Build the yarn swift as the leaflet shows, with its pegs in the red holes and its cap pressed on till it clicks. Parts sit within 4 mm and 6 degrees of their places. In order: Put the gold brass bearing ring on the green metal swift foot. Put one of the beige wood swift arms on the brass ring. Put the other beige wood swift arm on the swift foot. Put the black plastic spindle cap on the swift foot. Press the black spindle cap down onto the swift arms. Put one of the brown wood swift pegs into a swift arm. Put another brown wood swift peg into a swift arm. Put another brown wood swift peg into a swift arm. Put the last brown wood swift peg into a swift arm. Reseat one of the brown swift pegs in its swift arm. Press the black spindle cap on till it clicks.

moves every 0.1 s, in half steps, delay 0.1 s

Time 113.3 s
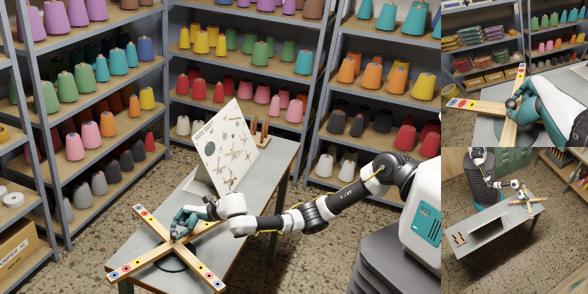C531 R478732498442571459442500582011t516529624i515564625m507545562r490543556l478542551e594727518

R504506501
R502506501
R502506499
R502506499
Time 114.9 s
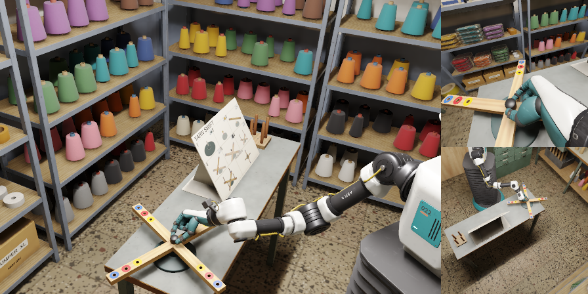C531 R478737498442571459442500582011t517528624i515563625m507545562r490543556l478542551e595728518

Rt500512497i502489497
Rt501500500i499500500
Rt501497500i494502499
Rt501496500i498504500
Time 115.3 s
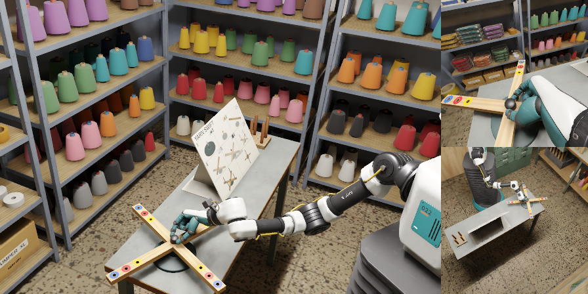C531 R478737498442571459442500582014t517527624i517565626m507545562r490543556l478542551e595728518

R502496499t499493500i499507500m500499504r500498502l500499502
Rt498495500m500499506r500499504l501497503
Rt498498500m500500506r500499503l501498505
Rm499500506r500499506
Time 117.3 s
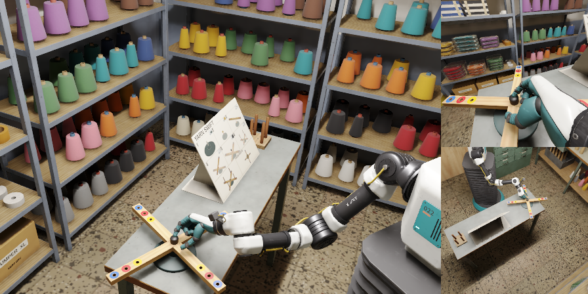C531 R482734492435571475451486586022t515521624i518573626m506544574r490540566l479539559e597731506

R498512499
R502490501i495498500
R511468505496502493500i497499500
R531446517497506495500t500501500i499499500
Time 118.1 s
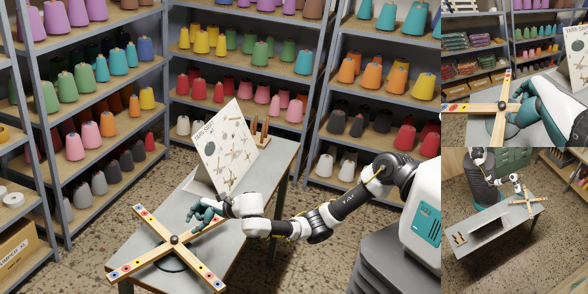C531 R493721499438576478459492591021t515522624i515572626m506543574r490540566l479539559e596730511

R568468539499522489500
R554474531498518491500
R539482523500512494500
R522490512
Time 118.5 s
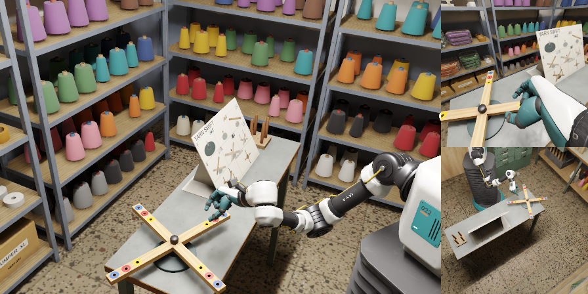C531 R506716507441579486472496596021t515522624i515572626m506543574r490540566l479539559e597730517

R508494502500502500500
hold
hold
hold
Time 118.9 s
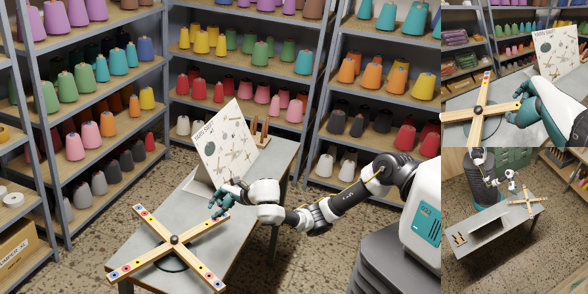C531 R507715508441579487473497596021t515522624i515572626m506543574r490540566l479539559e597729519

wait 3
B500499498
B501497490
R501496498 B502493479
R500498500 B503489469
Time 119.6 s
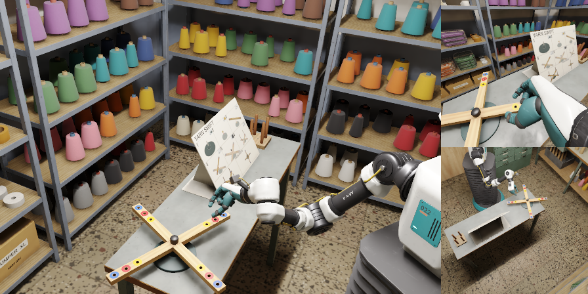C531 R508715512441579488476496597021t515522624i515572626m506543574r490540566l479539559e598729520

B503486459
B504484450
B505481442
B505478436
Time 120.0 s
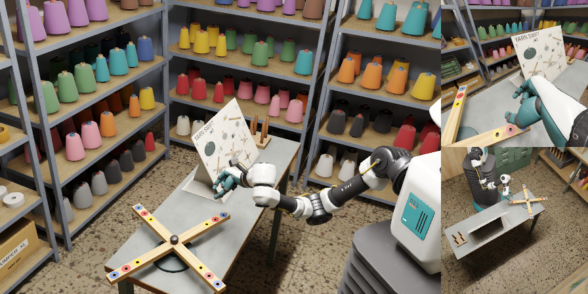C531 R511715539440580496489496599021t515522624i515572626m506543574r490540566l479539559e601729533

B505476431
B505475426
B505474424
B505474421
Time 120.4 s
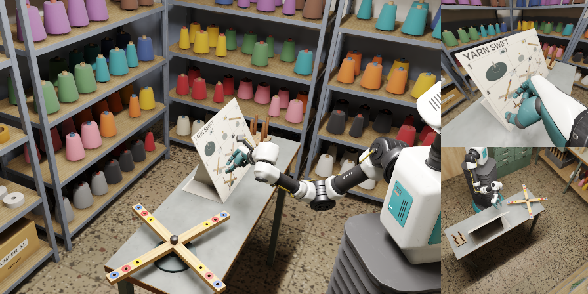C531 R524715579440580509511497599021t515522624i515572626m506543574r490540566l479539559e610729553

B505474423
B506474424
B505476428
B505478432
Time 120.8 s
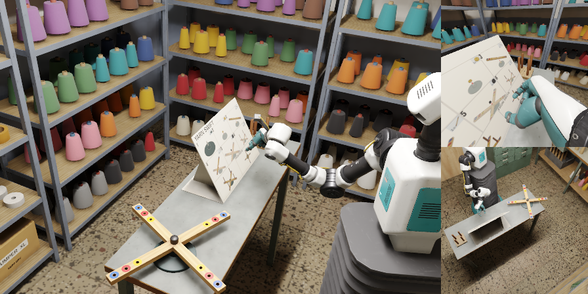C531 R551715623445580524536497593021t515522624i515572626m506543574r490540566l479539559e630729577

B505480439
B504482448
B503485455
B503489465
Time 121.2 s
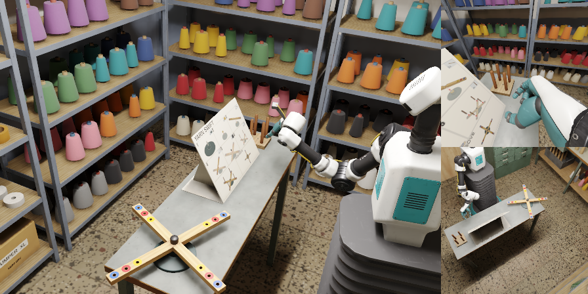C531 R571715644449580532550497587021t515522624i515572626m506543574r490540566l479539559e641729586

B502492475
B501495486
hold
hold
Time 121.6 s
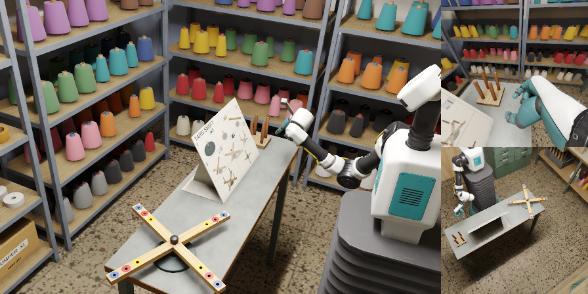C531 R582715652451579536555497583021t515522624i515572626m506543574r490540566l479539559e648729590

hold
hold
hold
R496500512500504500500
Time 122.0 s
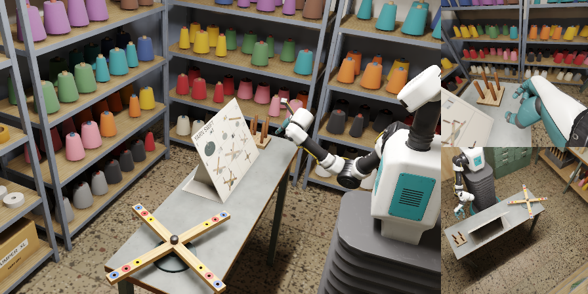C531 R581715652451579536555496583021t515522624i515572626m506543574r490540566l479539559e648729591

R490504528497506499500
R480508549496512498500
R474512566495516496500
R469514576493518497500
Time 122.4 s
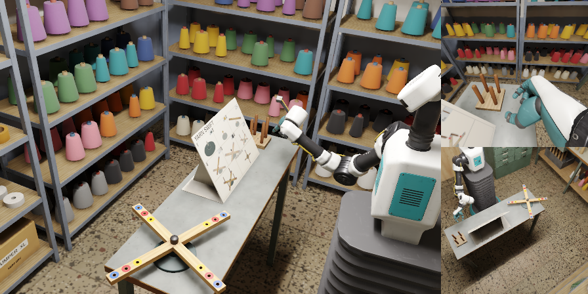C531 R578717660454581537561498579021t515522624i515572626m506543574r490540566l479539559e644727593

R472514577493518497500
R478512561496514498500
R486506541497510499500
R493500519
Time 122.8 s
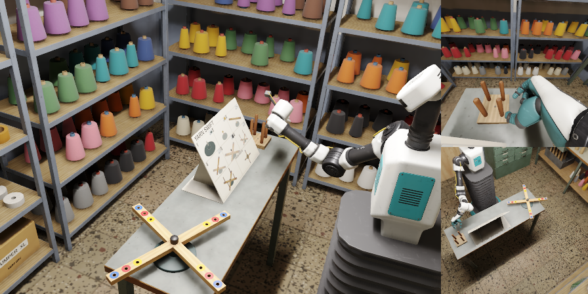C531 R573721675461584538569500572021t515522624i515572626m506543574r490540566l479539559e633720597

R501496504500502500500
hold
hold
hold
hold
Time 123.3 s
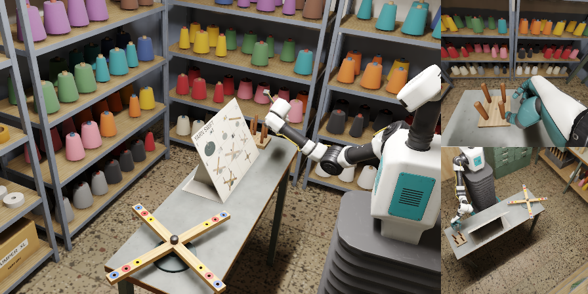C531 R573721677461584538570500571021t515522624i515572626m506543574r490540566l479539559e631718597

hold
R491508501
R483518507i500498500
R481520511t500505499i501493499m500500499r500500499
R485514513502500499500t499503500i500497500m499500500r501500500
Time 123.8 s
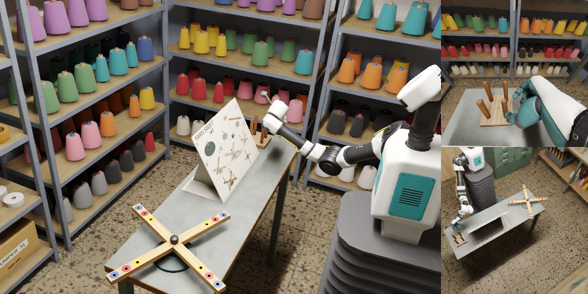C531 R570725679461584538570500571018t515523624i515569626m506543574r490540566l479539559e628717596

R486510512t500505499i501494499m500500499r500500499
R487506509t500500501i500501500m500500501r500501500
R493500504500500500500t500499500r499500500
Ri499503500
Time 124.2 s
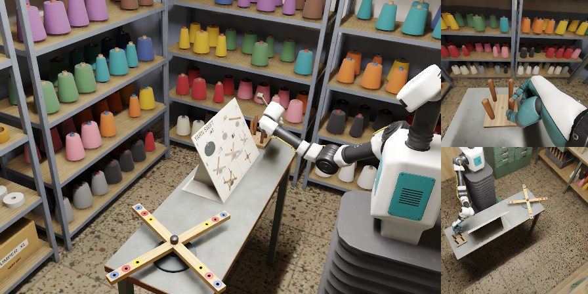C531 R567727681462584538570500571014t515526624i516567625m506543574r490540566l479539559e626716596

hold
Rt500505500i500496500
Rt500504500i500496500
Rt500504500i500496500
Rt500504500i500496500
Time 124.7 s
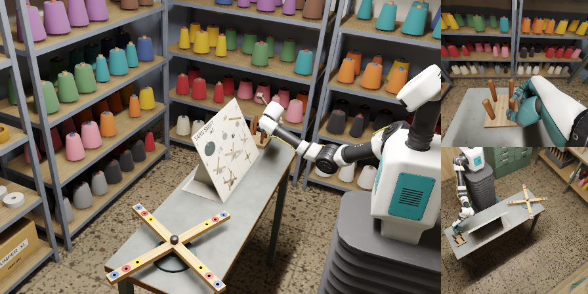C531 R567727682462584538570500571011t515528624i515566625m506543575r490540566l479539560e625716596

Ri500496500
Rt500503500i500496500
Rt500503500i501495500
Rt500504500i501495500
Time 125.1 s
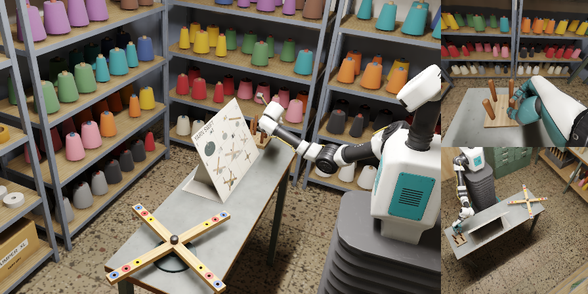C531 R567727682462584538570500571006t515532624i515561625m506543575r490540566l479539560e625716596

Rt500502499i500497499m500500499
Rt501507497i501493497m500500498r500500498l500500498
R501498497t501513496i502488495m500500497r501500497
Rt501514496i502488496m500500497l501500497
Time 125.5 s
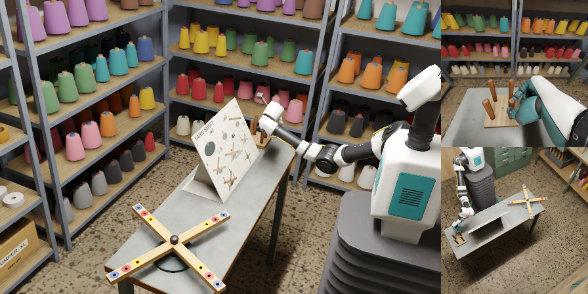C531 R567727682462584538570500571004t515532624i516559625m506544574r490540566l479539559e625716596

Rm500500497r500500497
Rm500500497r500500497l501501497
Rt501512496i502487495m500500497r500500497
Rm500500497r500500497l500500498
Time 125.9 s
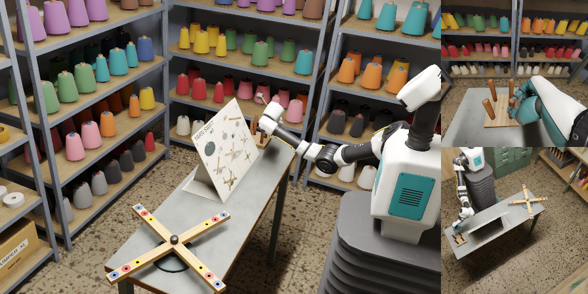C531 R567727682462584538570500571003t515534624i516559625m506544570r490540562l479539556e625716596

Rm500500497r500500497l500500498
hold
Rm500500497r500501498l500501498
hold
R503494498
Ri502488496m500501498r499501499l500501499
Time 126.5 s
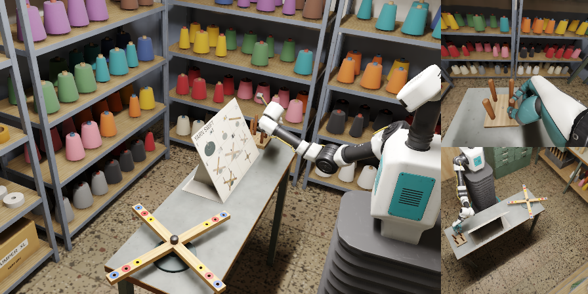C531 R567727681462584538570500571003t515533624i516559625m506544565r491541557l479541552e625716596

hold
hold
R501482497t502521492i503480491r500502500
R501468497t504530486i505471485
